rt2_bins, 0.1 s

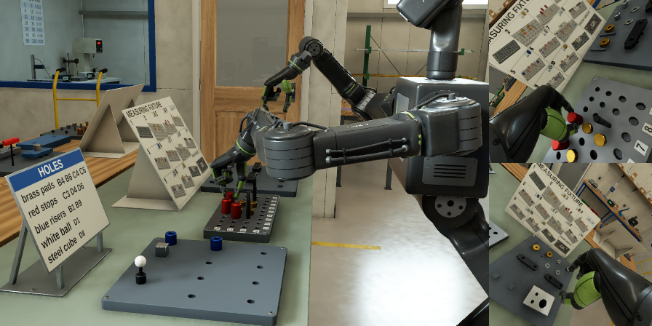R 431 -405 222, 0 0 -100, 100 9 0, 28, tips 15 17 124, 15 76 125, 6 44 75, -10 40 66, -21 39 60. L 511 -25 38, 0 1 -100, -88 47 0, 9, tips 15 -30 124, 15 -62 125, 6 -45 63, -10 -43 56, -22 -42 51. Base. Camera 296 1172 399, 14 -96 -22, -99 -15 2

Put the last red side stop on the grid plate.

0 128 128 128 128 128 128 179 128 128 128 128 128 128 128 128 128 128 128 128 128 128 128 128 128 128 128 128 128 255 127 134 130 127 122 130 128 128 128 128 128 128 128 128 128 128 128 128
